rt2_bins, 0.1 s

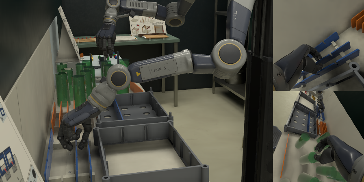R 463 -345 193, 0 0 -100, 42 91 0, 14, tips 15 32 125, 24 61 125, 6 61 125, -10 40 66, -21 39 60. L 633 283 45, 9 0 -100, -100 1 -9, 15, tips 15 -32 124, 23 -62 125, 6 -62 125, -10 -40 66, -21 -39 59. Base. Camera 609 1262 475, -15 -95 -27, -99 17 -3

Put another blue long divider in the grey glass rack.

0 128 128 128 128 128 128 218 128 128 128 128 128 128 128 128 128 128 128 128 128 128 128 128 128 128 128 128 128 220 128 127 128 128 129 128 128 129 128 128 128 128 128 128 128 128 128 128
